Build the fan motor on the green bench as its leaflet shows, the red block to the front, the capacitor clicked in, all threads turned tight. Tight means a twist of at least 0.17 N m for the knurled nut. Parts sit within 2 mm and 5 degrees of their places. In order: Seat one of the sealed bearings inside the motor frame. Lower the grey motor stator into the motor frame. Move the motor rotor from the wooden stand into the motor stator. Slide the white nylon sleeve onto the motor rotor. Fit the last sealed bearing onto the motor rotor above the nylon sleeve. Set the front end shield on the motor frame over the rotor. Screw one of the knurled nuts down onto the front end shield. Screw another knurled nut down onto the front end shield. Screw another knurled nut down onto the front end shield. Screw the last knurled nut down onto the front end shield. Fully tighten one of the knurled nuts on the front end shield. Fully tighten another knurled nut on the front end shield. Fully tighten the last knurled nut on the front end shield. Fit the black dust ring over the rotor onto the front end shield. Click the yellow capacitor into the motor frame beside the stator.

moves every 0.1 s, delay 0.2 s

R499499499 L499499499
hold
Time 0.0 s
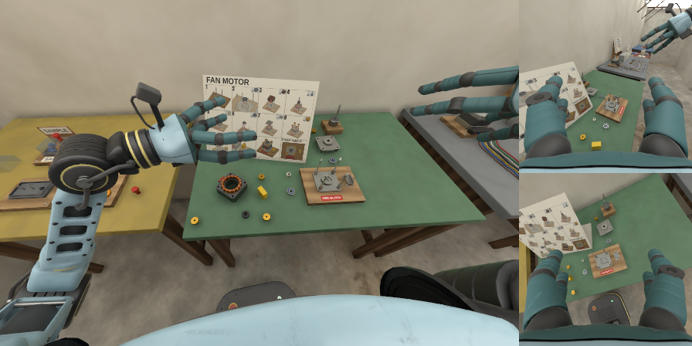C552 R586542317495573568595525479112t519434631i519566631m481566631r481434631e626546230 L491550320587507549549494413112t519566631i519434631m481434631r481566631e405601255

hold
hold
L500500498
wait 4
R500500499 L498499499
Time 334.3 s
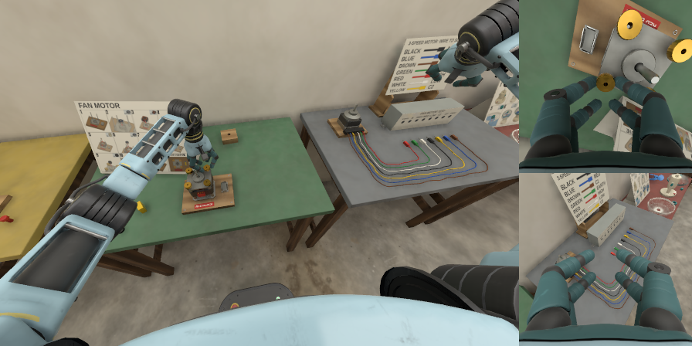C552 R633551377558557558571500430028t518478631i519522631m481522631r481477631e623546276 L451626360500600500414500449021t519519631i519482631m481487630r481513630e425579288

L510499499500566500500t500497499i500505498m500499500r500501500
L512499497500575500500i500504499m500498501r500502501
L512499495500579500500
L511499493500581500500r500501500
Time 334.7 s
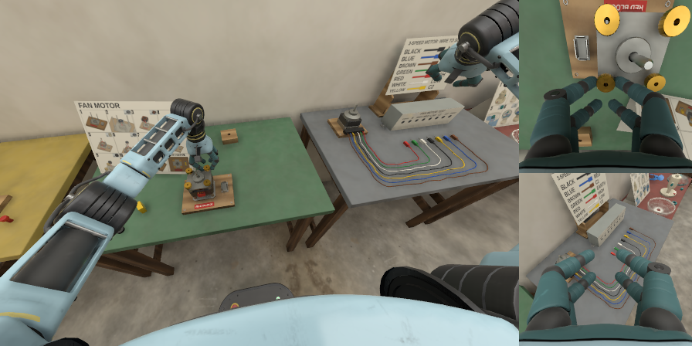C552 R633551377558557558571500430028t518478631i519522631m481522631r481477631e624546276 L453626361500600500400500491021t519519631i519482631m481487630r481512630e426577289

L509499490500582500500t500495499i500506499m500501500r500499500
L507499488500582500500
L505499487500580499500e492500498
L503499487499572499500t500496499i500504499
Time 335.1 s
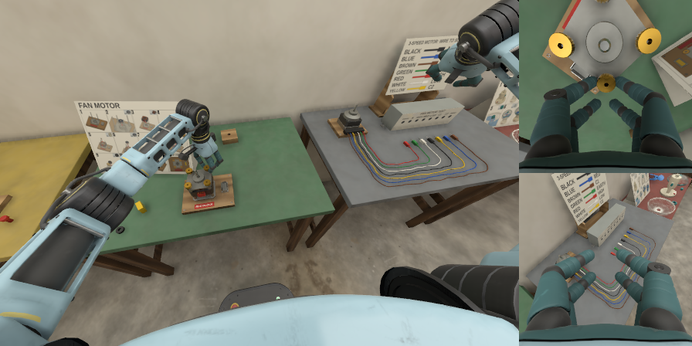C552 R633551377558557558571500430028t518478631i519522631m481522631r481477631e624546276 L457626359499600500428499569021t519519631i519482631m481486630r481513630e425575289

L501500489499561500500t500497499i500503499m500499500r500501500
L500499492500541500500t500499500i500501500m500499500r500501500
L500499495500523500500t500501500i500499500
Lt500503500i500497500m500497500r500503500
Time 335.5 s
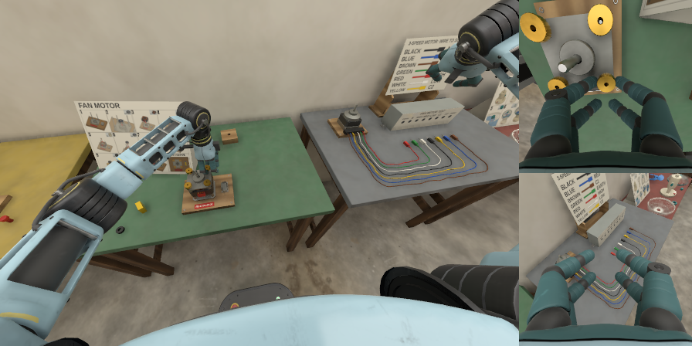C552 R633551377558557558571500430028t518478631i519522631m481522631r481477631e624546276 L458626356500600500499500600021t519519632i519482632m481487630r481512630e422575288

Lt500505500i500495500m500495500r500505500
L499500498
Lt500501499m500495500r500505500
hold
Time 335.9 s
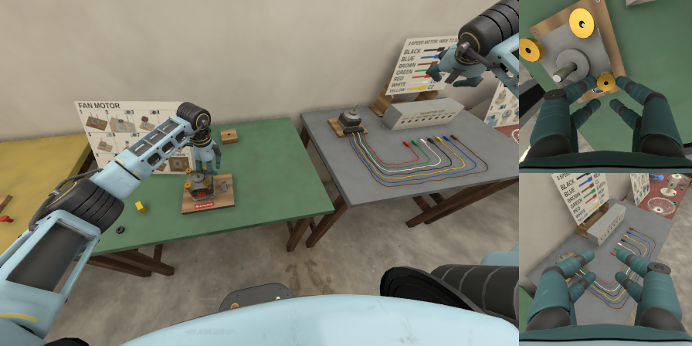C552 R633551377558557558571500430028t518478631i519522631m481522631r481477631e623546276 L459626355500600500520500598028t519523632i519479632m481483630r481516630e421575288

L499500499500497500500t500499500i500497500
L499499501500483500500i500496500
L499499504500466500500
L498499507500447500500i500496500
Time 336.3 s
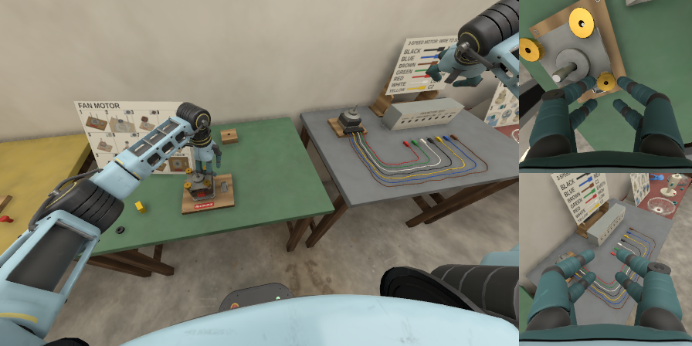C552 R633551377558557558571500430028t518478631i519522631m481522631r481477631e623546276 L458626355500600500519500598028t519523631i519479631m481480630r481520630e420575288

L496500509501433500500i500499500r500501501
L495500510501425500500t500499500i500501500m500499501r500502501
L492499509501420500500i500502500
L490499507500419500500
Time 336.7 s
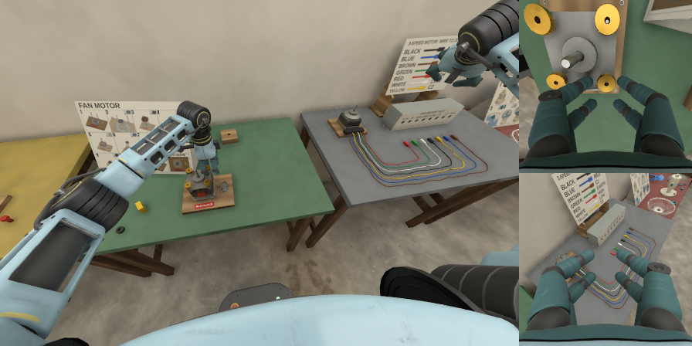C552 R633551377558557558571500430028t518478631i519522631m481522631r481477631e623546276 L458626358500600500463500593032t519523632i519475631m481479630r481520631e424575289

L488499505500418500500m500499500
L487500502500418500500
L487500500500419500500t500495500i500506500m500504500r500496500e504509497
L488500497500426500500t500491497i500512496m500512496r500488496
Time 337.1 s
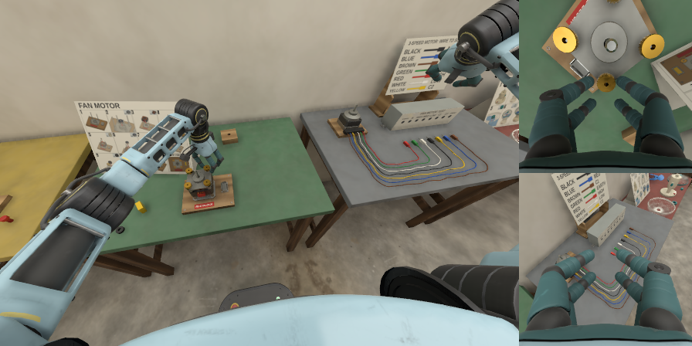C552 R633551377558557558571500430028t518478631i519522631m481522631r481477631e623546276 L456626360500600500409500542029t519522632i519477631m481478631r481521631e425576290

L490499496500440500500t500496500i500505500m500504500r500496500
L495500497500474500500t500491497i500512496m500512496r500488496
L501499499500512500500t500485494i500522490m500518492r500482492
L506500501500545500500t500483492i500525488m500520490r500480490
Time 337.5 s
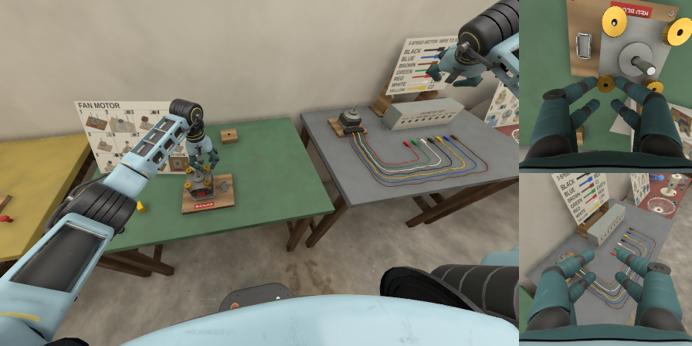C552 R633551377558557558571500430028t518478631i519522631m481522631r481477631e624546276 L452626360500600500407500464021t519519631i519482631m481485629r481515629e426578288

L510499500500565500500t500486495i500522491m500511495r500488495
L512499499501576500500t499489497i500517494m500504499r500496499
L512499496501580500500t499490497i500515495m500502500r500498500
L511499494500581500500t499491497i500512496m500500501r500499500
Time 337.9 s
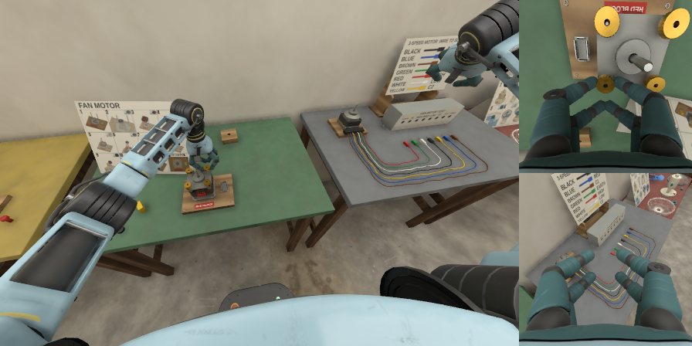C552 R633551377558557558571500430028t518478631i519522631m481522631r481477631e623546276 L453626361500600500400500490019t519517630i519482630m481494626r481506626e426577289

L510499491500582500500t500492498i500509497m500498501r500502501
L508499489500582500500t500494499i500507498m500496502r500504502
L506499487500581499500t500495499i500506499m500495502r500506502
L504499487500575499500t500496499i500504499m500494502r500506502e491500497
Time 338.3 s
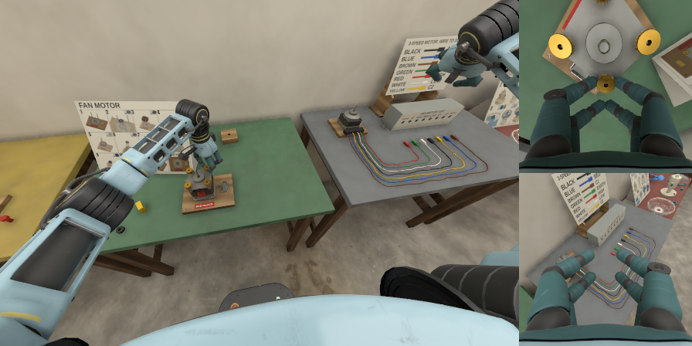C552 R633551377558557558571500430028t518478631i519522631m481522631r481477631e624546276 L457626359499600500436500577020t519518631i519482631m481492628r481507628e424575290

L501500488500563500500t500497499i500503499m500497501r500503501
L501500493500528500500t500499500i500501500m500501500r500499500
L500500499500490500500t500501500i500499500m500502499r500497499
L500499505499456500500t500503500i500497500m500500499r500500499
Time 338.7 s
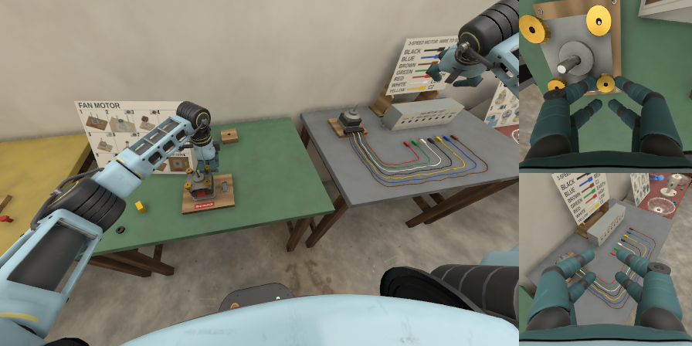C552 R633551377558557558571500430028t518478631i519522631m481522631r481477631e624546276 L459626356500600500501500600021t519519631i519481631m481487630r481512629e421575288

L498499509500435500500t500504499i500495499m500497499r500503499
L495500510500424500500i500497500
L492500509500420500500t500502500i500499500m500496500r500504500
L489500507500419500500t499500500m500494501r500506501
